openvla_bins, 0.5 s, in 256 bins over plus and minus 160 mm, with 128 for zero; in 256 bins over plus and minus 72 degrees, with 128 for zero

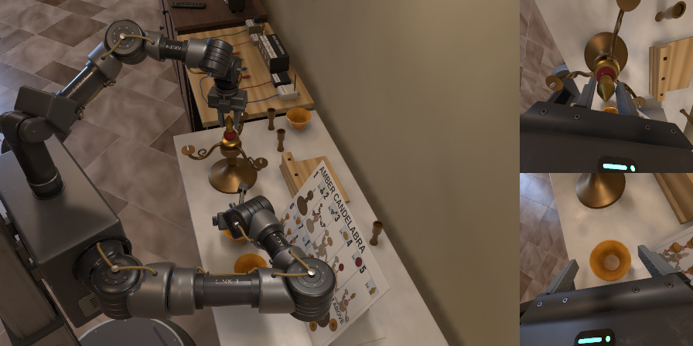R -67 132 1412, -9 7 99, 99 -10 9, 108. L -94 -153 1510, 1 69 72, 98 14 -15, 35. Base. Camera 1215, -1 -69 -72

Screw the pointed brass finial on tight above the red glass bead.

128 128 128 128 128 128 250 128 128 128 126 57 55 82 128 128 128
